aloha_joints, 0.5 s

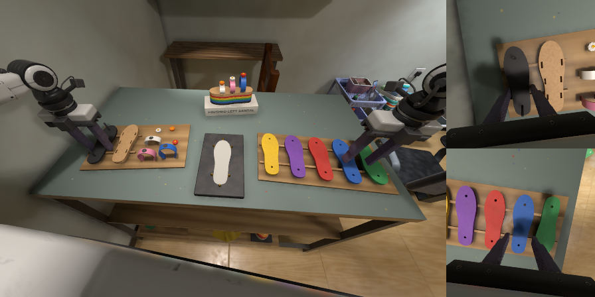R joints 84 58 -84 90 -92 90 -151, 497 -346 63, 0 2 -100, 6 -100 -2, 59. L joints 73 79 -79 90 86 -84 23, 427 507 27, 1 1 -100, 21 -98 -1, 53. Torso joints 311. Base. Head 10 52. Camera 144 13 473, 61 11 -78, 17 -98 0
[1.280, 1.371, -1.382, 1.563, 1.503, -1.470, 0.401, 0.42, 1.464, 1.011, -1.463, 1.572, -1.610, 1.573, -2.641, 0.46, 0.311, 0.000, 0.000, 0.000, 0.175, 0.899]

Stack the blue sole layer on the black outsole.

[1.293, 1.374, -1.371, 1.569, 1.506, -1.495, 0.402, 0.30, 1.464, 1.012, -1.463, 1.572, -1.610, 1.573, -2.641, 0.46, 0.311, 0.000, 0.000, 0.000, 0.174, 0.899]
